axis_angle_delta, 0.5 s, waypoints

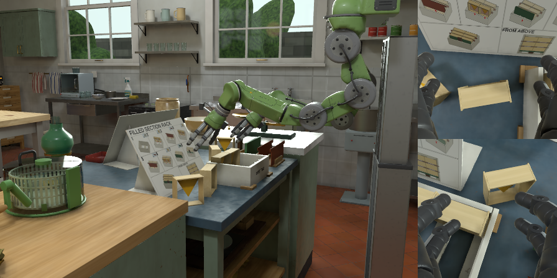R 546 -191 179, 72 11 -69, 20 -98 5, 75, tips 18 -51 147, 18 40 146, -18 44 146, -18 -45 147. L 604 154 206, 57 -6 -82, -10 -99 0, 126, tips 18 71 147, 18 -71 146, -18 -71 147, -18 71 147. Base. Camera 81 1676 520, 30 -94 -18, -95 -31 0

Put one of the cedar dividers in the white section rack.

right position: -1.7 -6.6 1.6; rotation: -0.17 0.23 0.96 22.8; gripper: 5.1; thumb: 0.0 1.5 0.0; index: 0.0 -1.0 0.0; middle: 0.0 -1.3 0.0; ring: 0.0 1.4 0.0
left position: -0.1 0.0 0.1; rotation: 0.20 -0.92 0.35 0.1; thumb: 0.0 0.0 0.0; index: 0.0 0.0 0.0; middle: 0.0 0.0 0.0; ring: 0.0 0.0 0.0
base: 0.0 0.0 0.0
